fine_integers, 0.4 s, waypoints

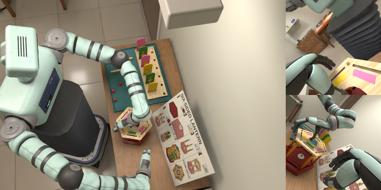R 585 -163 199, -3 32 -95, 7 94 32, 25, tips 13 21 104, 18 58 105, 3 59 105. L 440 -32 158, -1 2 -100, 82 57 0, 65, tips 13 0 105, 20 -78 105, 6 -78 105. Base. Camera 601 -368 1439, -7 38 -92, 97 23 2
58458,-16271,19938,-1059,-30601,-5084,2518,1269,2066,10400,1800,5812,10496,349,5875,10484,44028,-3200,15753,-14479,-27704,-179,6534,1255,-27,10463,1974,-7840,10550,593,-7800,10502,0,0,0

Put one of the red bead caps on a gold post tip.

58444,-16262,19945,-1060,-30603,-5074,2536,1302,2057,10377,1797,5818,10494,352,5882,10481,44027,-3196,16960,-14492,-27693,-181,6566,1262,-1,10466,1966,-7884,10546,588,-7760,10495,3,-11,0
